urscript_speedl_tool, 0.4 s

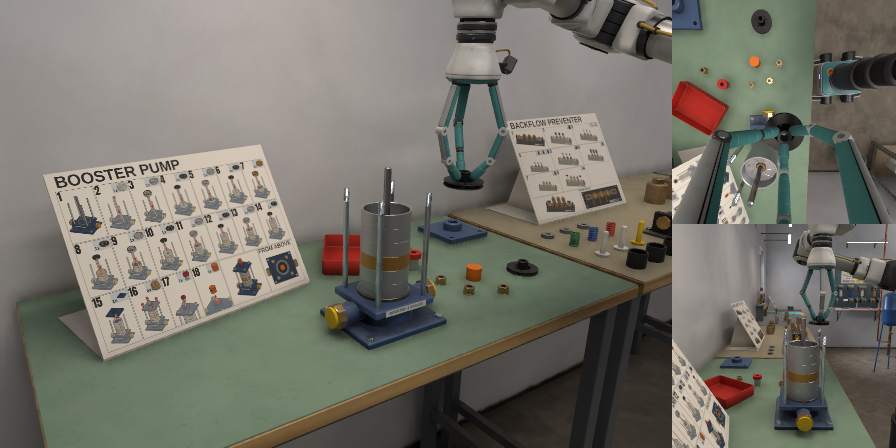R 212 194 887, -1 100 0, 5 0 -100, 16, tips 0 -14 199, 13 7 200, -12 7 200. Camera 458, 0 31 95, 100 -1 0

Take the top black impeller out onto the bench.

speedl(in_tool([0.111, -0.005, 0.204, 0.00, 0.00, 0.00]), a=5)
rq_move(253)
set_thumb([0.000, 0.000, 0.000])
set_index([0.000, 0.000, 0.000])
set_middle([0.000, 0.000, 0.000])
